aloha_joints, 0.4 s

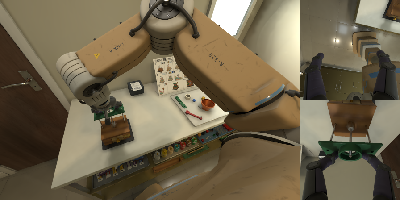R joints 121 -6 -119 93 -69 -1 111, 487 -93 217, 51 -13 -85, 26 97 0, 51, tips 0 -34 145, 0 34 146. L joints 170 22 -143 100 -76 65 -129, 317 300 437, 0 0 -100, 0 -100 0, 126, tips 0 75 146, 0 -74 147. Torso joints 517. Base. Head -36 42. Camera 88 -47 593, 60 -44 -67, -58 -81 0
[2.968, 0.378, -2.500, 1.752, -1.326, 1.140, -2.253, 1.00, 0.000, 0.075, 0.146, 0.000, -0.074, 0.147, 2.116, -0.096, -2.081, 1.621, -1.196, -0.015, 1.939, 0.41, 0.000, -0.034, 0.145, 0.000, 0.034, 0.146, 0.517, 0.000, 0.000, 0.000, -0.623, 0.729]

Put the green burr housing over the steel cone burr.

[2.967, 0.377, -2.500, 1.751, -1.326, 1.140, -2.253, 1.00, 0.000, 0.075, 0.146, 0.000, -0.074, 0.147, 2.073, -0.106, -2.100, 1.618, -1.183, -0.056, 1.952, 0.29, 0.000, -0.009, 0.137, 0.000, -0.004, 0.133, 0.517, 0.000, 0.000, 0.000, -0.623, 0.729]
